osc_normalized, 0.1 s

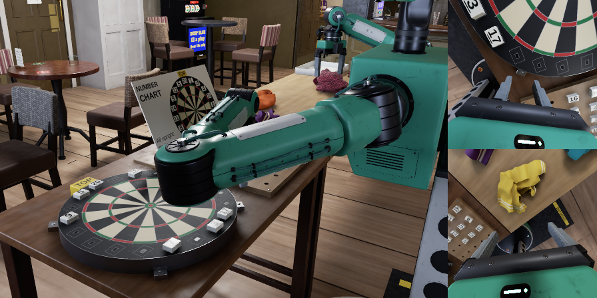R 394 -480 256, -1 0 -100, -48 -88 0, 110. L 402 218 76, 0 0 -100, 85 -53 0, 46. Base. Camera -64 1085 545, 47 -80 -37, -86 -52 2

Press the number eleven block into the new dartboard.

[0.000, 0.000, 0.000, 0.000, 0.000, 0.000, -1.00, 0.026, -0.141, -0.003, 0.007, 0.005, -0.109, 0.16, 0.000, 0.000, 0.000]
